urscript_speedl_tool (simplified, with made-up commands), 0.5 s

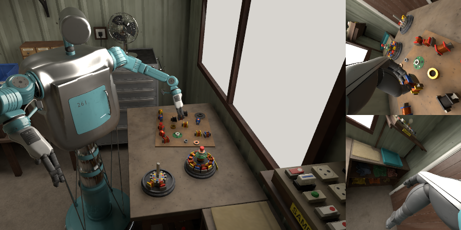R -344 523 513, 0 100 0, 79 0 -62, 96, tips 15 -12 123, 21 106 124, 4 106 125. L 75 859 1346, 30 95 6, -16 -1 99, 13, tips 15 -33 124, 24 -61 125, 7 -61 126. Base. Camera 960, 1 54 84, 100 -2 0

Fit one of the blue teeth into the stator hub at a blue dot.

right: speedl(in_tool([0.000, 0.000, 0.000, 0.00, 0.00, 0.00]), a=5)
right: rq_move(0)
right: set_thumb([0.000, 0.000, 0.000])
right: set_index([0.000, 0.000, 0.000])
right: set_middle([0.000, 0.000, 0.000])
left: speedl(in_tool([0.136, -0.260, -0.051, 0.04, 0.00, 0.15]), a=5)
left: rq_move(254)
left: set_thumb([0.000, 0.000, 0.000])
left: set_index([0.000, 0.000, 0.000])
left: set_middle([0.000, 0.000, 0.000])
set_base([0.000, 0.000, 0.000])
